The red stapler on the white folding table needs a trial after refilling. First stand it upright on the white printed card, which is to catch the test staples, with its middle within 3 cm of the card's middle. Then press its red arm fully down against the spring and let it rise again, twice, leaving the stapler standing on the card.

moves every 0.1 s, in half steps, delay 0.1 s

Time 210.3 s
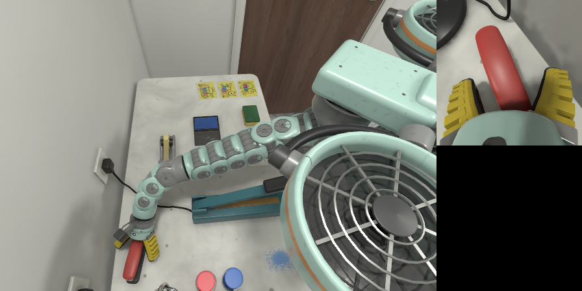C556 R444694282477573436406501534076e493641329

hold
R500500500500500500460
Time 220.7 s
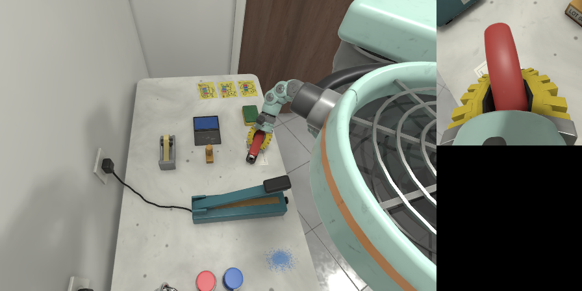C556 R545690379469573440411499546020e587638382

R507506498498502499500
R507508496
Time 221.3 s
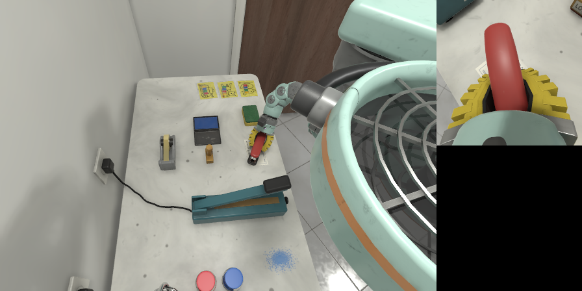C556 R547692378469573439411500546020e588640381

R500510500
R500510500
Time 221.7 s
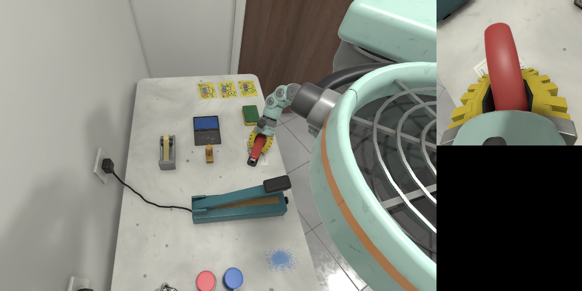C556 R547694378469573439411501546020e587640381

hold
hold
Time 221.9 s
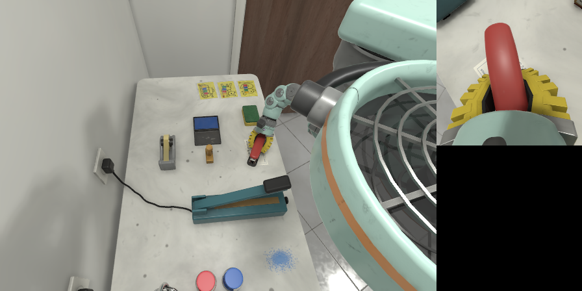C556 R547694378469573439411501546020e588640381

hold
hold
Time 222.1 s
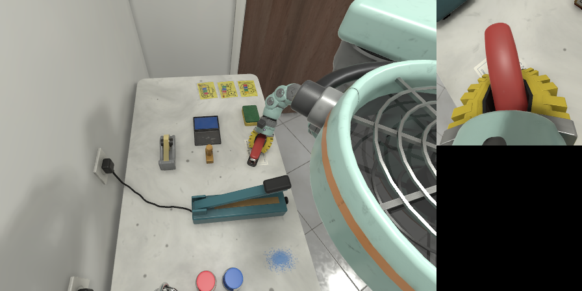C556 R547694378469573439411501546020e588640381

hold
R499500502500500500531
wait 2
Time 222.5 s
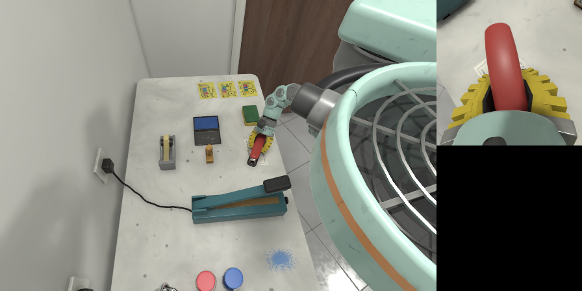C556 R547694378469573439411501546020e587640381

hold
hold
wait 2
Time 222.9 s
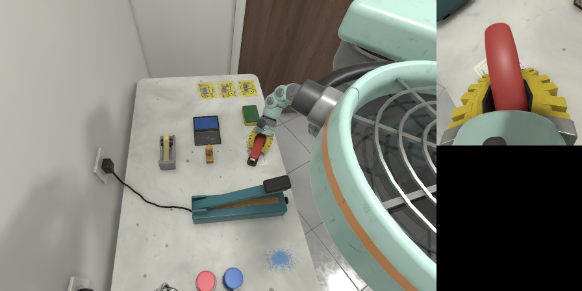C556 R546694378469573439411501546020e587641381

hold
hold
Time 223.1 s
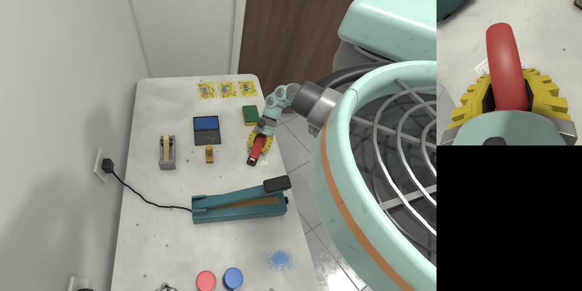C556 R546694378469573439411501546036e587640381

hold
hold
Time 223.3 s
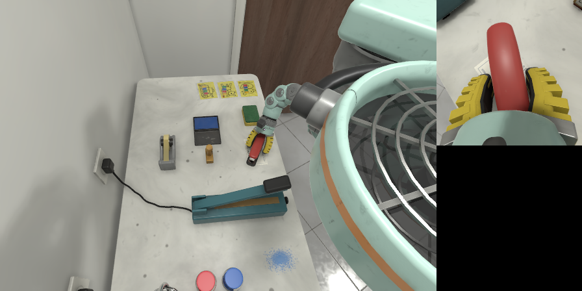C556 R546694378469573439411501546051e587640381

hold
hold
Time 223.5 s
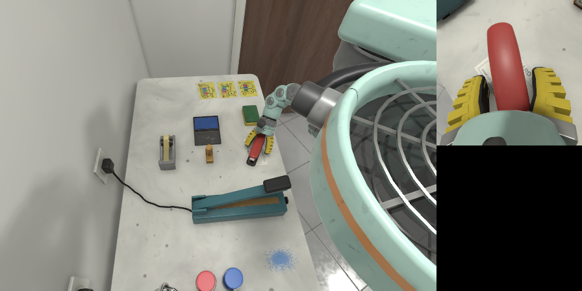C556 R546694378469573439411501546058e587640381

hold
hold
R500482500
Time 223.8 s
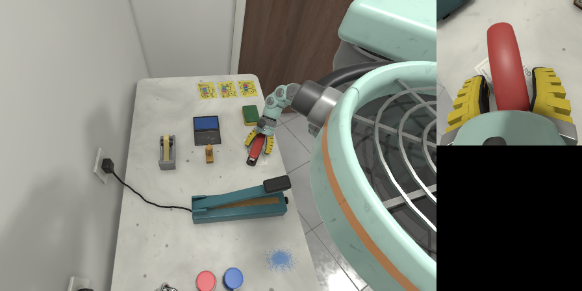C556 R546694378469573439411501546058e587640381

R500462500500500500492
R496444493
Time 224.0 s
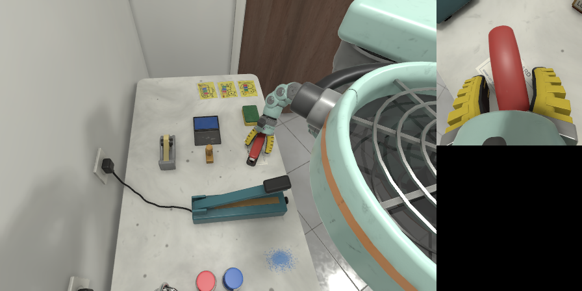C556 R546691378469573440411500546058e588640381

R491438481499500502460
R485446466499500502460e515484484
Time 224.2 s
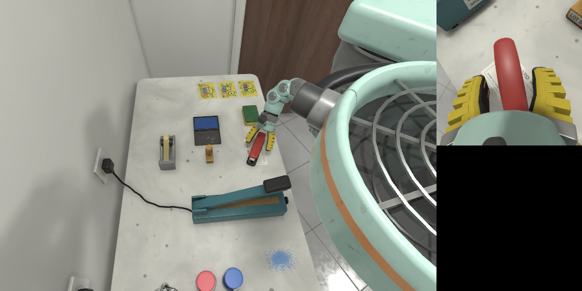C556 R546685377469573440411500546058e590637381

R480462456499500502460e507502475
R479486458499502502460e499514477
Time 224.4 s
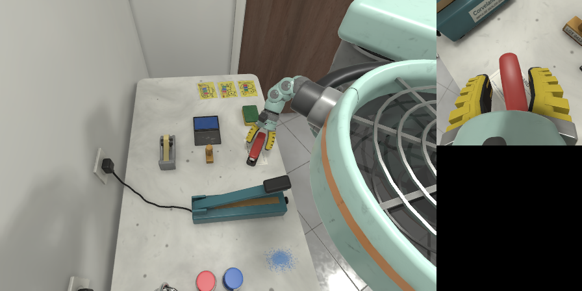C556 R544679372468574440411500546043e592635378

R483506468498502501460
R491508483498500499465
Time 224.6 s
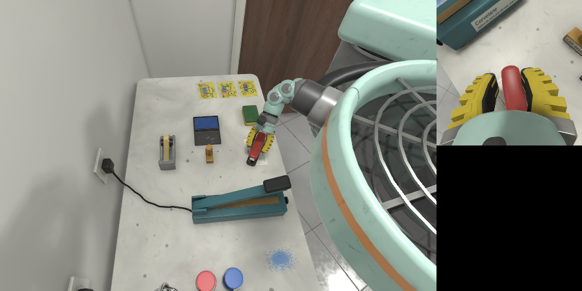C556 R542680368468573440412500547026e591637376

R495502494
hold
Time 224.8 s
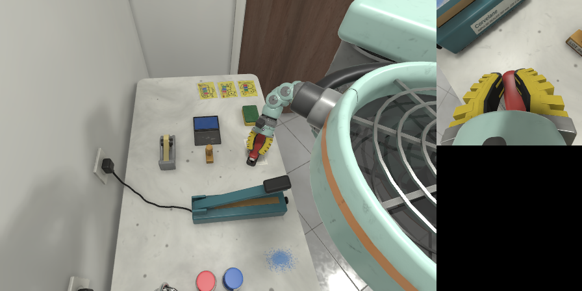C556 R542680367469573440411500546009e591637376

hold
hold
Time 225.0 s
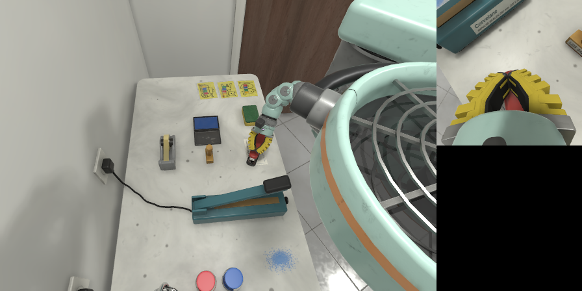C556 R542680367468573440411500546000e591637376

hold
hold
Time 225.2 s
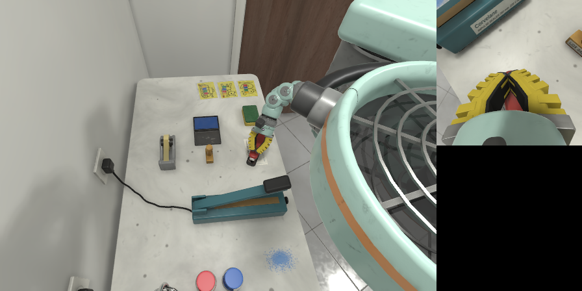C556 R541680367468573440411500546000e591637376

hold
R498502499
R499508498
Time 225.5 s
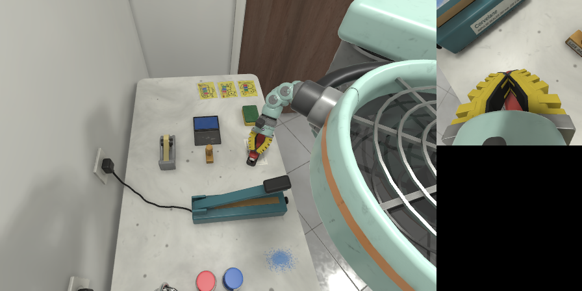C556 R541680367468573440411500546000e591637376

R499512498
R499512498
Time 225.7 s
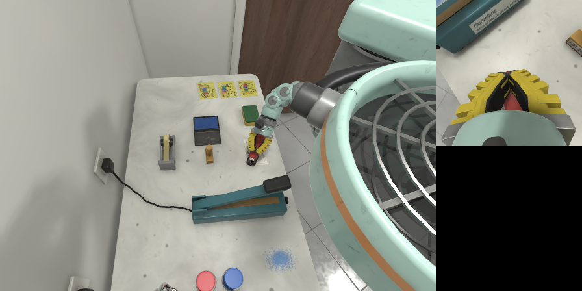C556 R541681367468573440411500546000e591638375

R499510498
R501512498
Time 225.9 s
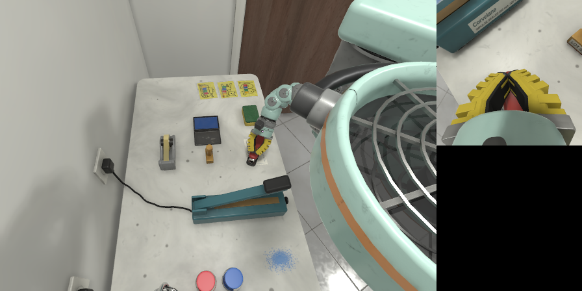C556 R541682367468573439411500546000e590638375

R501514498
R501514498
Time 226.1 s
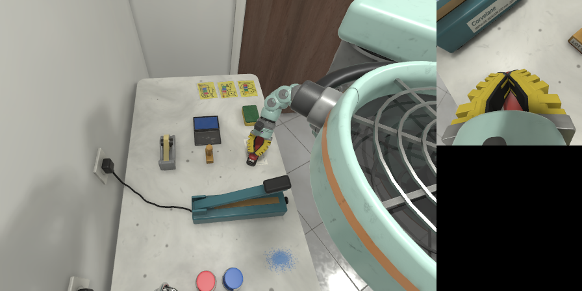C556 R541684366468573439411500546000e590639375

R500512500
R500512500
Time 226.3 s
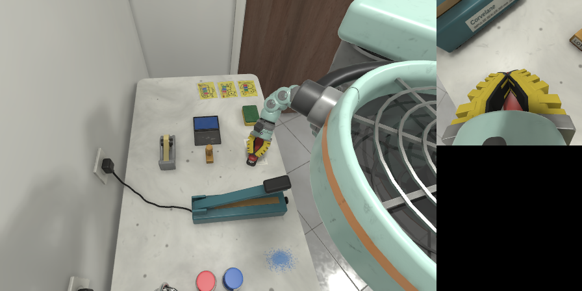C556 R541685366468573439411500546000e590639375

R500514500500502500500
R501514498
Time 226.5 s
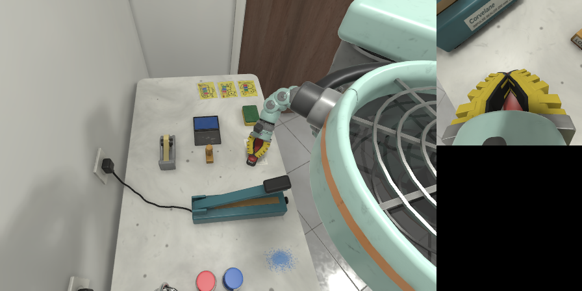C556 R541685366468573439411500546000e590640375

R500500500500500500500
R502500501
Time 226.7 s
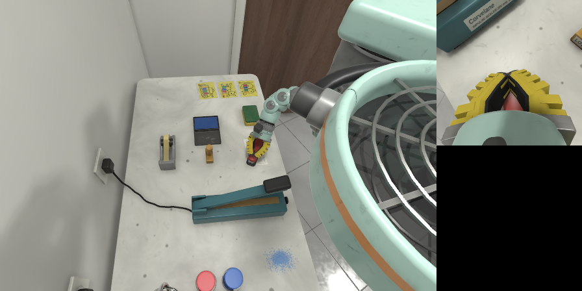C556 R541685366468573439411500546000e590640374

hold
hold
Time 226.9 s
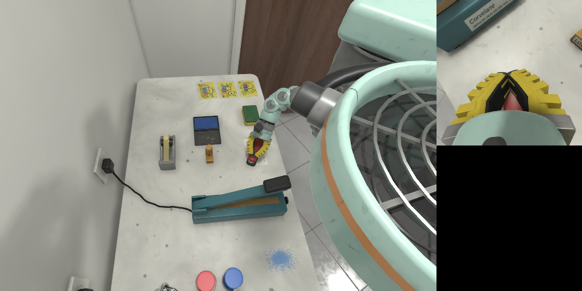C556 R541685366468573439411500546000e590640375

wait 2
R501490502
R503478505
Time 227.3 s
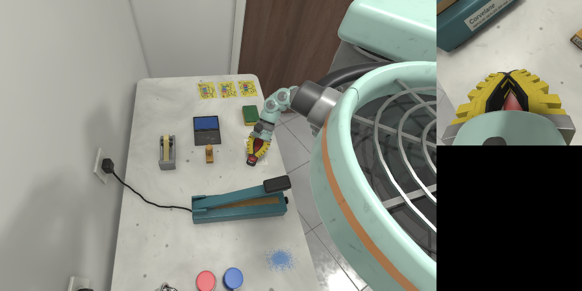C556 R541685366468573439411500546000e590639375

R505472506
R503472503
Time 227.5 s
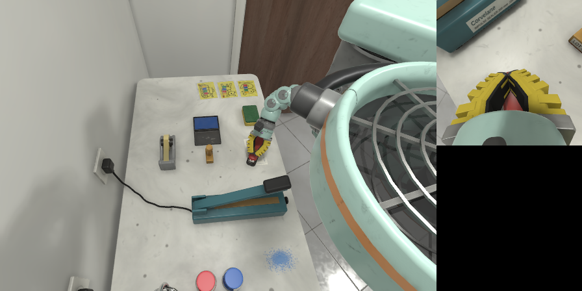C556 R541682367468573439411500546000e591638375

R501482502501500498500
R499494502
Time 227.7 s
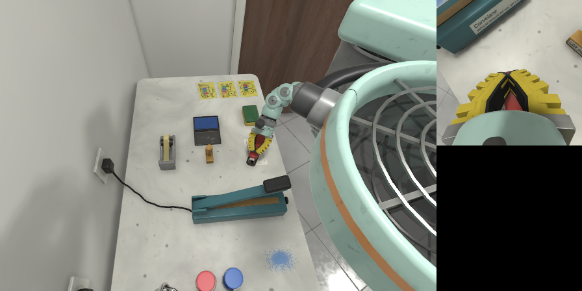C556 R541680367468573439411500546000e591637376

R498510499
R497522495499500502500
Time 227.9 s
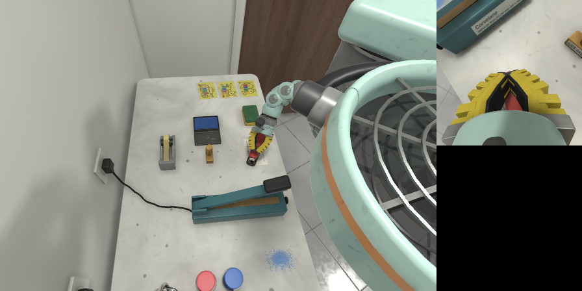C556 R541679367469573440411500546000e591637376

R497526495
R499526496
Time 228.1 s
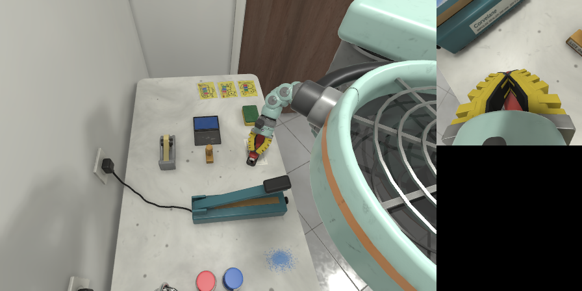C556 R541681367468573439411500546000e591638375

R501522498
R501518498
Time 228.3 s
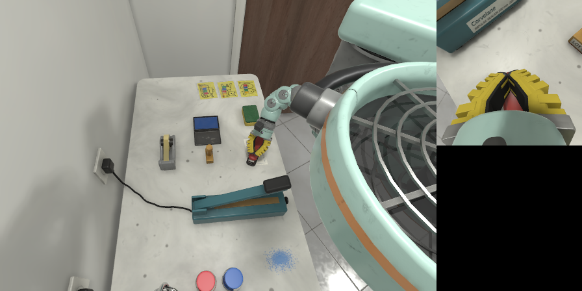C556 R541685366468573439411499546000e590640374

R500512500
R502510501
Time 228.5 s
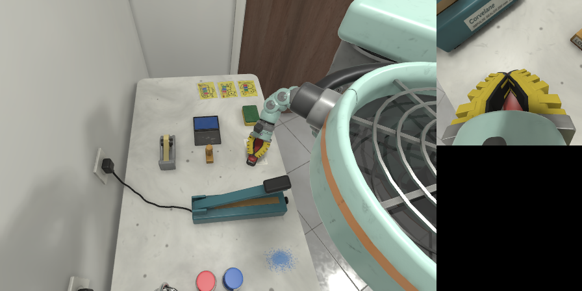C556 R541685366468572439411499546000e590640374

hold
hold
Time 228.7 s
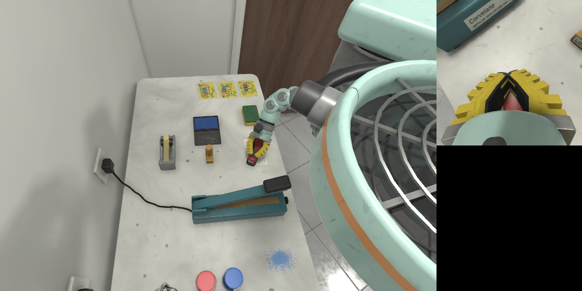C556 R541686366468572439411499546000e590640374

R503496503
R505480506501502498540
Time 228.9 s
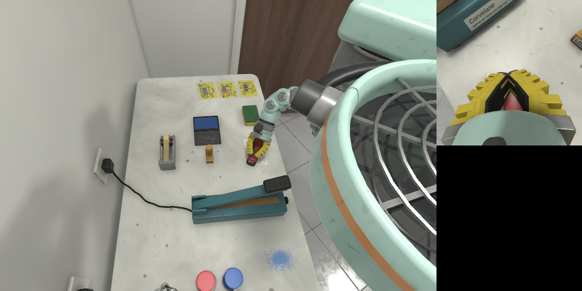C556 R541685366468573439411499546000e590640374

R507458511501500498540
R511444518500500500540
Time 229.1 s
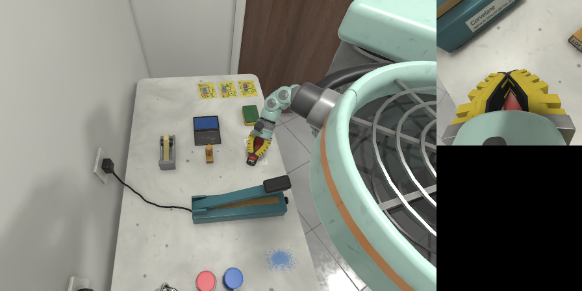C556 R541681367468573440411500546004e591638375

R513436527500500500540
R516432530498500499540e512462529
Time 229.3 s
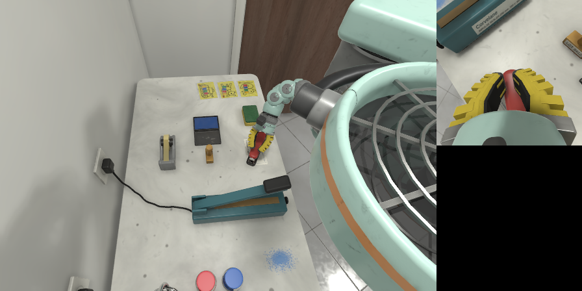C556 R542676369468573440412499547017e591637376

R518438530498500499540e512462529
R516448530498500499540e510462528
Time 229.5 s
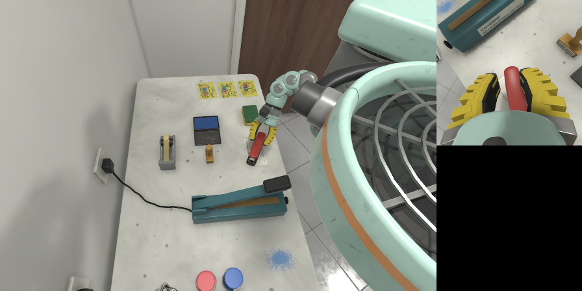C556 R544669372468573440412500547035e593633379

R514462523498500499540e510466522
R508474515500500500539e506472514
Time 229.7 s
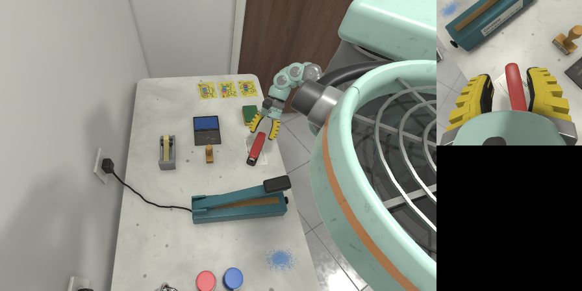C556 R546664375468573440412500547052e594629382

R504486507e505484506
Re499494504
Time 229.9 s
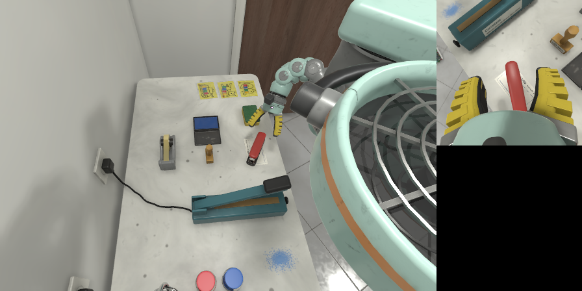C556 R546662377468573440412499547069e595626383

hold
hold
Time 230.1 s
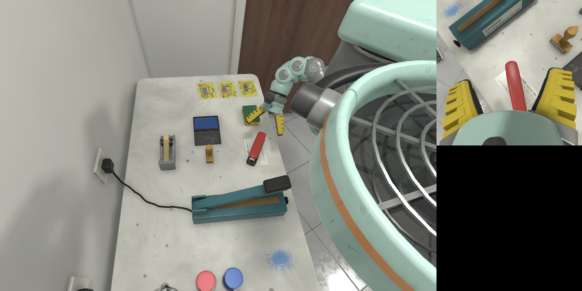C556 R546662377468573440412500547087e595625384

hold
hold
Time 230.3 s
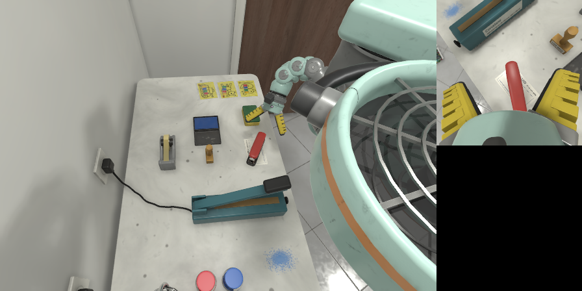C556 R546662377468573440412500547087e595625384

R502500499
hold
hold
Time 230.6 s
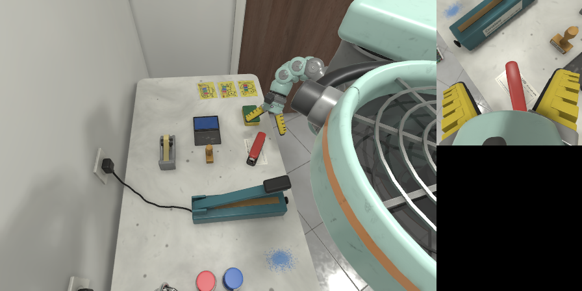C556 R547662377468573440412500547087e595625383

hold
hold
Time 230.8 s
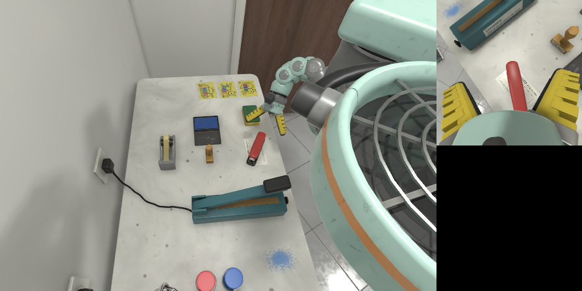C556 R547662377468573440412500547087e595625383

hold
hold
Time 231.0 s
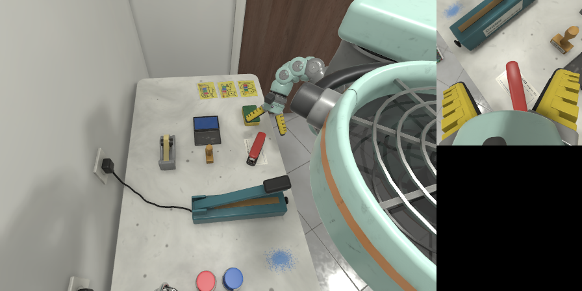C556 R547662377468573440412500547087e595625383

hold
hold
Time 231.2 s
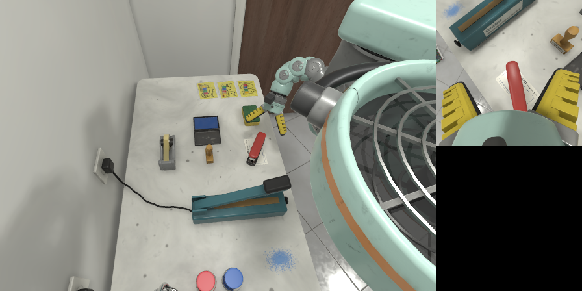C556 R547662377468573440412500547087e595625383

hold
hold
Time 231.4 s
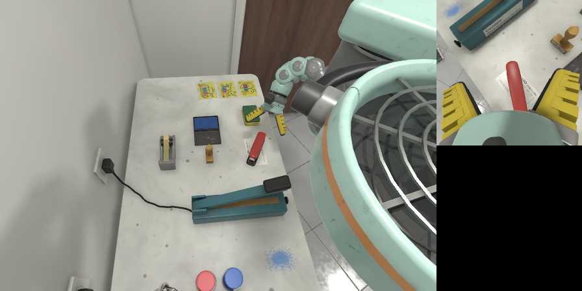C556 R547662377468573440412500547087e595625383

done
